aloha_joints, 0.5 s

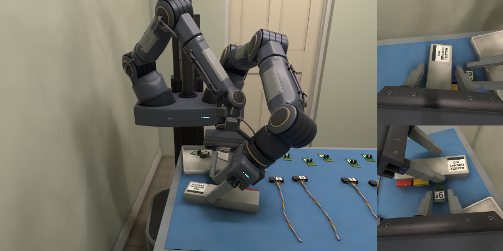R joints -40 72 -2 86 92 -49 129, 556 65 22, 66 -23 -71, -33 -94 0, 31. L joints -1 79 -5 36 25 80 65, 628 42 34, -22 -63 -74, -94 33 0, 65. Torso joints 514. Camera 1121 -28 374, -94 2 -35, 3 100 -3
[-0.023, 1.372, -0.092, 0.636, 0.440, 1.395, 1.135, 0.59, -0.695, 1.259, -0.043, 1.500, 1.599, -0.853, 2.248, 0.28, 0.514]

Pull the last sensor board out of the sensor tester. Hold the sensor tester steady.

[-0.022, 1.372, -0.092, 0.635, 0.440, 1.397, 1.134, 0.23, -0.699, 1.263, -0.046, 1.495, 1.597, -0.858, 2.249, 0.00, 0.514]
